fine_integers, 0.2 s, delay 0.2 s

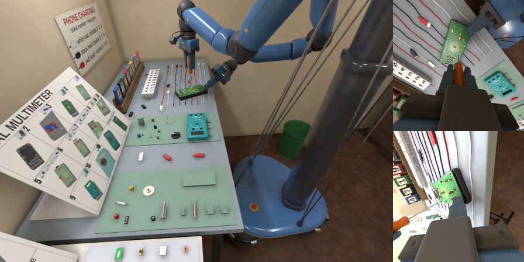R 450 -114 31, 68 34 -66, -59 -29 -76, 0. L 514 -61 157, 1 1 -100, -84 55 0, 23. Base. Camera 153 751 509, 30 -70 -65, -93 -36 -4
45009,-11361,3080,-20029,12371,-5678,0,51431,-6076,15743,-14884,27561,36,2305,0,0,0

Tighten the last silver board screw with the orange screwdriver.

44862,-11388,2295,-20190,12461,-5529,47,51831,-7196,15660,-24929,19063,-8,0,-10,-13,2
